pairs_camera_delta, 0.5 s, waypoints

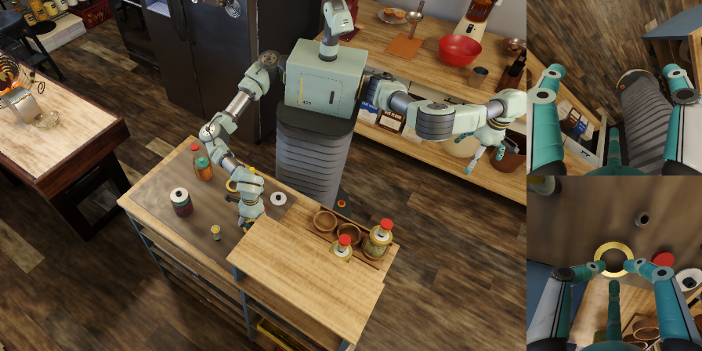R -41 174 1331, 1 62 79, 75 -53 40, 30, tips 0 -23 146, 21 12 146, -20 11 146. L 745 -70 1237, 1 62 79, -58 65 -50, 142, tips 0 82 147, 71 -41 147, -71 -41 147. Base. Camera 1221, -1 -62 -79

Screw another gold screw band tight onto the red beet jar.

R: position x=+0 y=+20 z=+24 grip=+54 thumb thumb_x=+0 thumb_y=-30 thumb_z=+0 index index_x=+26 index_y=+15 index_z=+0 middle middle_x=-26 middle_y=+15 middle_z=+0 | L: position x=+0 y=+0 z=+0 rotation rx=-0.1 ry=+0.1 rz=-0.1 | base forward=+0 left=+0 turn_left=+0.0
